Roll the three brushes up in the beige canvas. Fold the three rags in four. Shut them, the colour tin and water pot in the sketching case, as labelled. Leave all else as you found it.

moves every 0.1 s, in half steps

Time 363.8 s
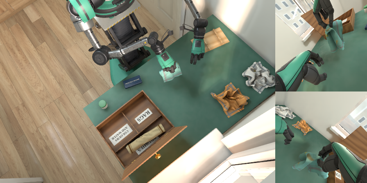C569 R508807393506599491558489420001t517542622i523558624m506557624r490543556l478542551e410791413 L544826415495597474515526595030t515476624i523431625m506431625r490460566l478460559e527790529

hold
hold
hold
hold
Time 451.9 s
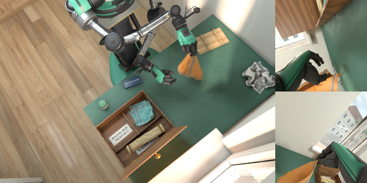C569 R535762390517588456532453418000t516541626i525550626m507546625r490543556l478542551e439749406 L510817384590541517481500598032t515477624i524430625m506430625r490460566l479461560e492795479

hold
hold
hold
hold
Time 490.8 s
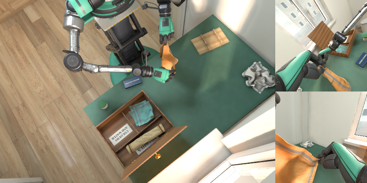C569 R511804385558575532577462448000t514546624i525550626m503544624r490543556l478542551e383758386 L498772417498598478502522598000t514456623i524448624m506446625r490457556l478458551e527789506

R489476493476474509500 L463512512498530501500
R488478495476474509500 L462512511498530501500
R488476495476474509500 L462512511497528500500
R485476494479474509500 L461514509498528501500
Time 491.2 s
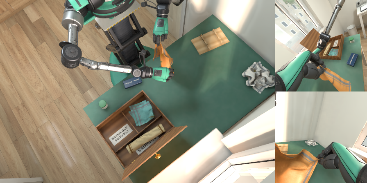C569 R509799384548583529586460469000t514546624i525550626m503544624r490543556l478542551e388736383 L490775420494597477522523595000t514456623i524448624m506446625r490457556l478458551e526790509

R485474497479474509500 L461514509498528501500
R483474498478474508500 L461512509498526501500
R482474500478476508500 L460512508497526500500
R480474501479476509500 L461512506500526500500
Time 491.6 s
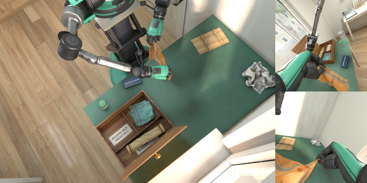C569 R504794383539589523592462491000t514546624i525550626m503544624r490543556l478542551e393719385 L481778421489597478540525588000t514456623i524448624m506446625r490457556l478458551e525792510

R480474501481478508500 L463512505500524500500
R480474501482478507500e506456516 L465510505498524501500
R481476503482478507500e497468513 L465510505498522501500
R481476503482480507500e497470513 L466510503497522500500
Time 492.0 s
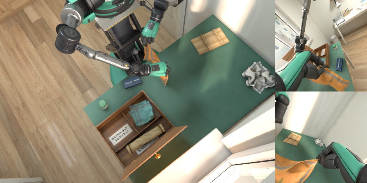C569 R500789383531593517594467510000t514547624i525550626m503544624r490543556l478542551e394709389 L474780423485597480553525581000t513456623i524449624m506446625r490457556l478458551e523793509

R480478504484482506500e495472512 L466510503497520500500
R481478505485484504500e492478509 L470508504498518501500
R483480504487484506500e491482508 L473508505500516500500
R485480504488486505500e492484506 L476506502500516500500
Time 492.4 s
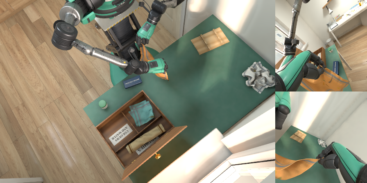C569 R496785384526596510593472525000t514547624i525550626m503544624r490543556l478542551e393705391 L468782423483597480563526573000t513456623i524449624m506446625r490457556l478458551e522794508

R486484502488488505500e492486506 L477506501500514500500
R491490502493492504500
R496496501
L500498500
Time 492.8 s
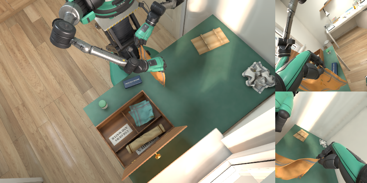C569 R495784384524597508592475530000t514547623i525550626m503544624r490543556l478542551e392703392 L465783423482597481567526570000t513456623i524449624m506446625r490457556l478458551e521794507

hold
hold
hold
hold
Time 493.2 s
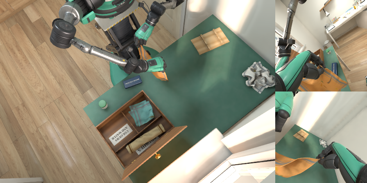C569 R495783384524597508592475530000t514547623i525550626m503544624r490543556l478542551e392703392 L465782423482597481567526570000t513456623i524449624m506446625r490457556l478458551e521794506

R501498502
hold
hold
hold
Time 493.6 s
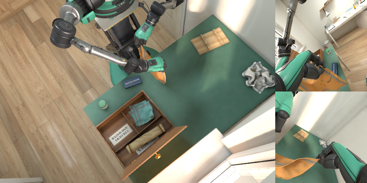C569 R495783384524597508592475530000t514547623i525550626m503544624r490543556l478542551e392702392 L465782423482597481567526570000t513456623i524449624m506446625r490457556l478458551e521794506

R498500501
Re491514492
Re480528485
R500500500e476538481
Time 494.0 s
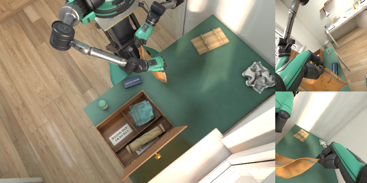C569 R495783384524597508592475530000t514547623i525550626m503544624r490543556l478542551e390705390 L465783424482597481567526570000t513456623i524449624m506446625r490457556l478458551e521794506

Re476542481
Re477542482
Re479544484
Re480546485
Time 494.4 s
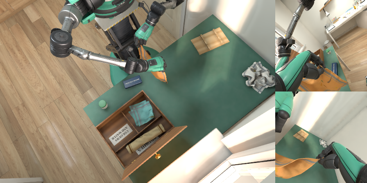C569 R495783384524597508592475530000t514547623i525550626m503544624r490543556l478542551e385713387 L465782423482597481567526570000t513456623i524449624m506446625r490457556l478458551e521794507

Re478550487
Re480552488
R500498500e485554489
Re485556492 Le500498500
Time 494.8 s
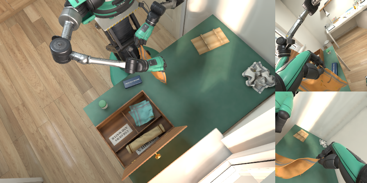C569 R495783384524597508592475530000t514547623i525550626m503544624r490543556l478542551e381724384 L465782423482597481567526570000t513456623i524449624m506446625r490457556l478458551e521794506

Re489560493
Re491564495
Re493562498
Re493562501
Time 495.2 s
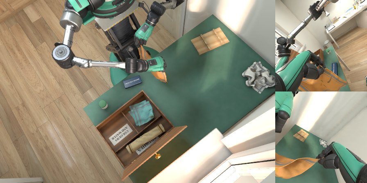C569 R495783384524597508592475530000t514547623i525550626m503544624r490543556l478542551e379737383 L465782423482597481567526570000t513456623i524449624m506446625r490457556l478458551e521794506

Re500562503
R500500500e502568506
Re505568509
Re507568512
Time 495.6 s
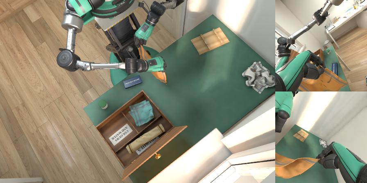C569 R495783384524597508592475530000t514547623i525550626m503544624r490543556l478542551e380750384 L465782423482597481567526570000t513456623i524449624m506446625r490457556l478458551e521794506

Re513570515
Re514562517
R500498500
hold
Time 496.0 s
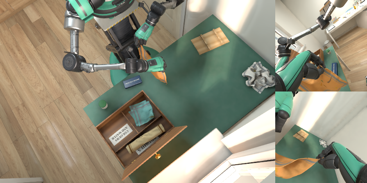C569 R495783384524597508592475530000t514547623i525550626m503544624r490543556l478542551e382761387 L465782423482597481567526570000t513456623i524449624m506446625r490457556l478458551e521794507

hold
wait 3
R492508491500498500500 L489508496
R485516482500494500500 L477516491
R478522477500492500500 L470522486
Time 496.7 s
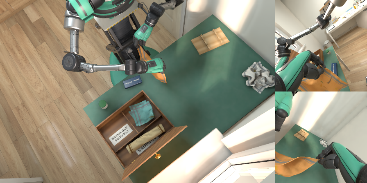C569 R494784383524597508592475531000t514547623i525550626m503544624r490543556l478542551e381761387 L464784423482597481567526570000t513456623i524449624m506446625r490457556l478458551e520794506

R479524478500494500500 L473524486
R486528486500496500500 L482528491
R496528495 L494530499
R513526510 L515528511
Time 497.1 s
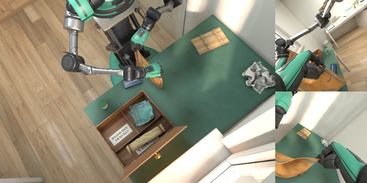C569 R490791379524597509590474535000t514547623i525550626m503544624r490543556l478542551e380763388 L459790421482597481567526570000t513456623i524449624m506446625r490457556l478458551e518796507

R528524521 L528524521
R535522526 L535520526
R535522526 L532520526500502500500
R532520523 L533522524
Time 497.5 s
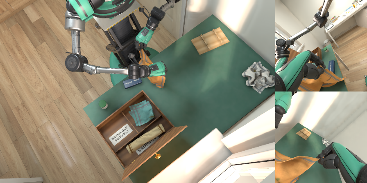C569 R496795383524597509590475535000t514547623i525550626m503544624r490543556l478542551e384766389 L465794425482597481567526570000t513456623i524449624m506446625r490457556l478458551e521796516

R532520523 L532522523
R530524524 L530524524
R529526523 L529526523
R528528521 L529528523
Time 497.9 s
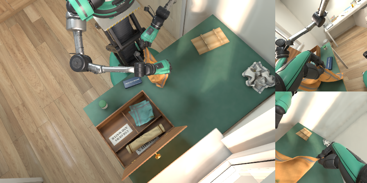C569 R503800388524597509590475535000t514547623i525550626m503544624r490543556l478542551e389768390 L472800430482597481567526569000t513456623i524449624m506446625r490457556l478458551e523794526

R529528523 L531528521
R529528523 L529530523
R529530523 L528530521e499492543
R528532521 L528532521e498492541
